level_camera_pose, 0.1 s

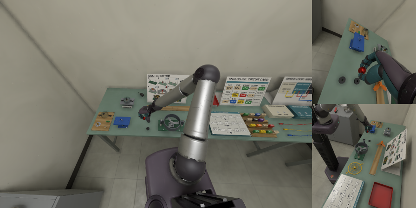R -99 759 444, 0 100 -3, -93 1 37, 17, tips 15 29 124, 24 62 125, 6 61 126, -10 43 56, -22 41 51. Base. Head -10 52. Camera 896, 0 79 61, 100 0 0
R475690361500600497407501537017t500500500i500500500m500500500r500500500l500500500 B500500500 E500500

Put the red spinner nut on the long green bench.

R467701362500600500434500575003t501518495i498492498m500492497r500499500l501499500 E501499
